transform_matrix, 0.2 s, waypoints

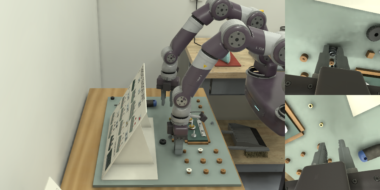R 482 -128 78, 0 0 -100, 97 -25 0, 26. L 460 160 28, 1 1 -100, 1 -100 -1, 16. Base. Camera 604 1219 781, -1 -90 -44, -100 1 0
right matrix: 0.252 0.968 0.000 0.482 0.968 -0.252 0.002 -0.128 0.002 0.000 -1.000 0.078; gripper: 0.026
left matrix: 1.000 0.005 0.006 0.460 0.005 -1.000 0.006 0.160 0.006 -0.006 -1.000 0.028; gripper: 0.016
base: 0.000 0.000 0.000

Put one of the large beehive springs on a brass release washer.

left matrix: 1.000 0.004 0.006 0.460 0.004 -1.000 0.005 0.160 0.006 -0.005 -1.000 0.027; gripper: 0.013
